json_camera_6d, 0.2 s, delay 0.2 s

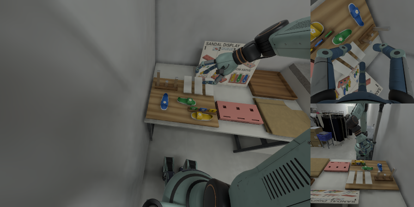R 248 -148 536, -49 20 85, -17 -98 13, 60, tips 0 -38 146, 32 19 147, -32 19 146. Base. Camera 1465, 0 -52 -85
{"arm": {"position": [0.248, -0.148, 0.536], "rotation": [-0.856, 0.084, -0.510, -0.175, -0.976, 0.132], "gripper": 0.060, "thumb": [0.000, -0.038, 0.146], "index": [0.032, 0.019, 0.147], "middle": [-0.032, 0.019, 0.146]}, "base": [0.000, 0.000, 0.000]}

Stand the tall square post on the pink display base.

{"arm": {"position": [0.199, -0.178, 0.559], "rotation": [-0.758, 0.343, -0.555, -0.455, -0.888, 0.072], "gripper": 0.060, "thumb": [0.000, -0.038, 0.146], "index": [0.033, 0.019, 0.147], "middle": [-0.033, 0.019, 0.147]}, "base": [0.000, 0.000, 0.000]}
